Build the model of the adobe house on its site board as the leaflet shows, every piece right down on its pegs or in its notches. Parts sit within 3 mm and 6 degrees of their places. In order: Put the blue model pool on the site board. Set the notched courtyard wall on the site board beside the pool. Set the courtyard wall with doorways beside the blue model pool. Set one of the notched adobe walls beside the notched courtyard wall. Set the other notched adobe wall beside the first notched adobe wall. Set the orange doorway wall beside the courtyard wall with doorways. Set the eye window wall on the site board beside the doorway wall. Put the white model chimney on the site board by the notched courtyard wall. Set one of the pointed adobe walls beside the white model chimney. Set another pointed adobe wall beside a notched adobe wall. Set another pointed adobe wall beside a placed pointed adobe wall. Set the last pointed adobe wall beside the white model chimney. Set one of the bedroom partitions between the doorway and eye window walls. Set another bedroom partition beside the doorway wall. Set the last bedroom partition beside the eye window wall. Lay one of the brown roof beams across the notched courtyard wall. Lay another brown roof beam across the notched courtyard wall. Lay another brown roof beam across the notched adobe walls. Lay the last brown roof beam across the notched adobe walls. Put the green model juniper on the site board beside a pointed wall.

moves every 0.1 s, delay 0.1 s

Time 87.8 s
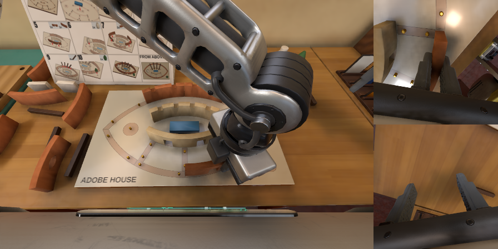C558 R584556299500600500443500582062e624525244 L514584277499600500534500406013e454500305 E500558

L500505501
L500505501
L499504501
hold
hold
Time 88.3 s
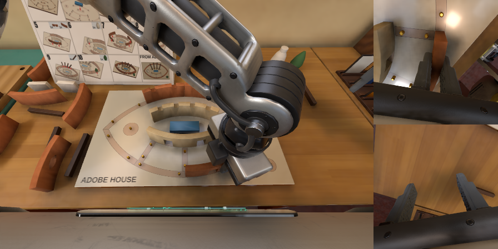C557 R584556299500600500443500582062e624525244 L514586277500600500535500406013e455501305 E500558

L500500500500500500500
hold
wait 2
L500500500500500500514
L500500500500500500510
hold
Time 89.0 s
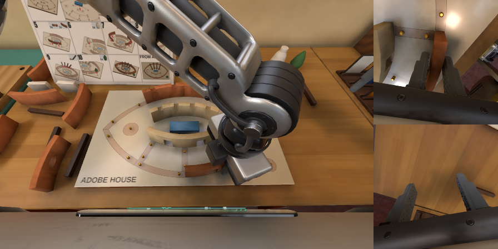C558 R584556299500600500443500582062e624525244 L514586277500600500535500406022e454501305 E500558

hold
L500497500
L500489500500500501500
L499477501
L498460501
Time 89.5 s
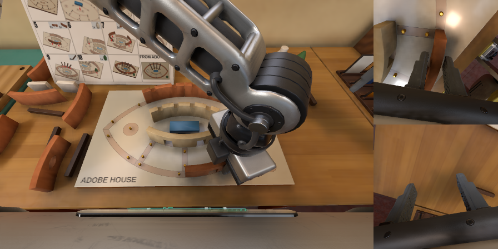C558 R584556299500600500443500582062e624525244 L514582277499600500535500406023e454500305 E500558

L492450502500502500527
R500500500 L480450504500505500500
L466458506500509500500
L453473509500511501500
L445486511499513501500
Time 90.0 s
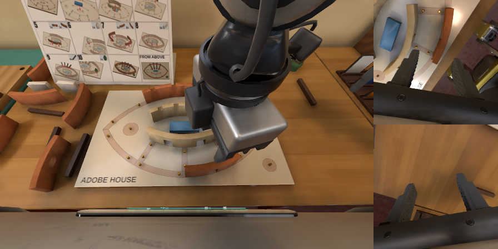C558 R584556299500600500443500582062e624525244 L505559279500600500527500404050e438491302 E500558

L442494512499515500500
L441497512500515501500
R500500500 L441497512500516501500e436518478
L441497512500517501500e436520470
L441498511500517501500
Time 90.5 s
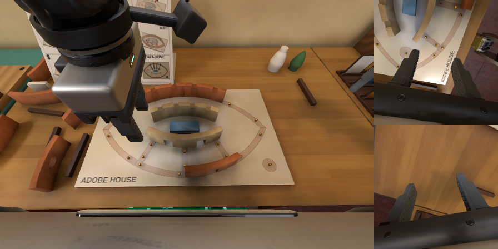C558 R584556299500600500443500582062e624525244 L471554286500600500497500400050e402498296 E500558

L441498511500518501500
L441497512500518501500
L441497512500517501500
L441497512500516501500
L441497511500515501500
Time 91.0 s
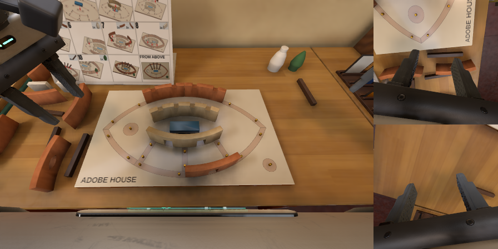C558 R584556299500600500443500582062e624525244 L442552292501600501468501405050e374513272 E500558

L441498512500514501500
L442499512499512501500
L448503510500510501500
L458508508500507501500
L474513505500504501500
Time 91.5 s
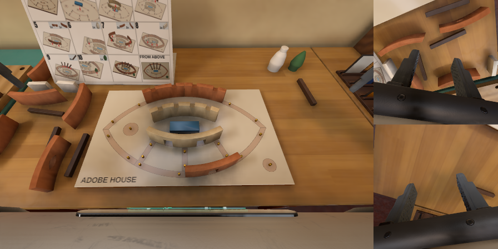C558 R584556299500600500443500582062e624525244 L409552299501600500445501417050e365523249 E500558

L488515503500502501500
L496509501
hold
hold
R500499500
R500496500e500496500 L500496500e500494500
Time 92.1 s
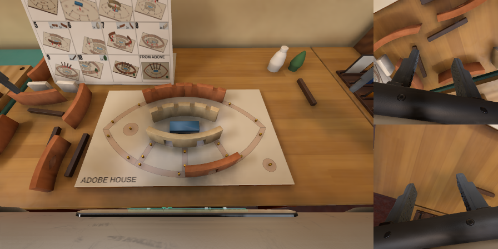C558 R584556299500600500443500582062e624525244 L404556300500600500443500418050e364525244 E500558

R500489500e500489499 L500489500e500488500
R500483500e500482499 L501483500e500482500
R500477500e500479500 L500478499e500479501
R500474500e500478501 L500473500e500477502
R500475500e500478501 L500474500e500477502
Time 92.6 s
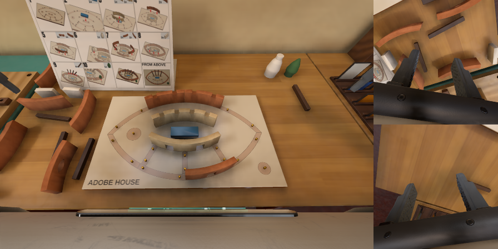C558 R584556299500600499443501582062e624525244 L404556300500600500443500418050e364525245 E500558

R500477500e500478500 L500477500e500478501
R500479500e500478499 L500480500e500479500
R500478500e500478500 L500479500e500478501
R500479500e500479499 L500479500e500478500
R500480500e500479499 L500479500e500478500
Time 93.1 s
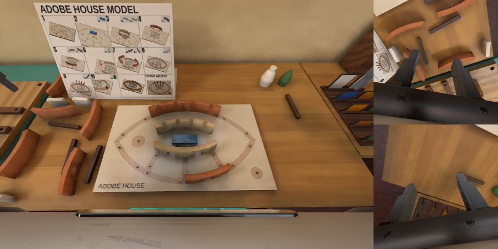C558 R584555299500600500443500582062e624524245 L404555300500600500443500418050e364525245 E500558

R500479500e500479499 L500479500e500478500
R500478500e500478500 L500479500e500478500
R500480500e500478499 L500480500e500479500
R500484500e500480498 L500483500e500480499
R500489500e500486498 L500489500e500485498
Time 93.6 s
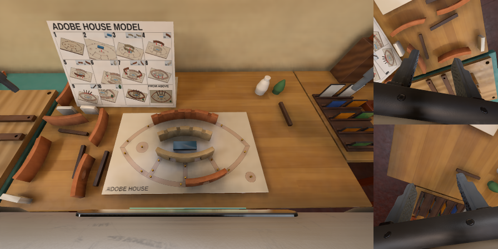C558 R584555299500600500443500582062e624526244 L404556300500600500443500418050e364526245 E500558

hold
hold
hold
hold
hold
R499506510500499500507 L500508496500503500479
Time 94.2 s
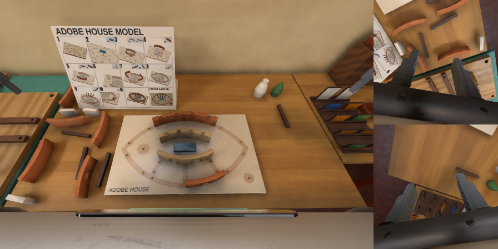C558 R584556299500600500443500582062e624525244 L404557300500600500443500418050e364525244 E500558

R498513521501497499500 L500519492500506500500
R497522534501493498500 L501532487500512500500
R497528545502489498500 L503541483500518500500
R497531550503487498500 L505545482500522500500
R496532552503485498500e488494537 L506546482500525500500
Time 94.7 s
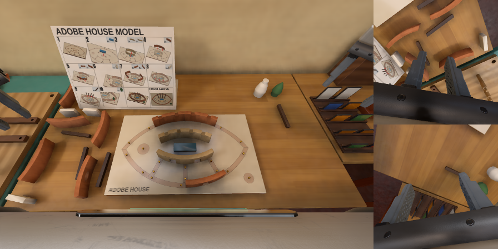C558 R583565314502600501435501576069e622522254 L405570294500600500429500430029e364528236 E500558

R496532552504483497500e485494538 L507546482500526500500
R496532552505483497500e493497520 L508545482500526500500e501504490
R496532552505483498500e481505537 L509545482500526500500
R496532554504483497500 L509545483500525500500
R495533554504483498500 L507541485500521500500
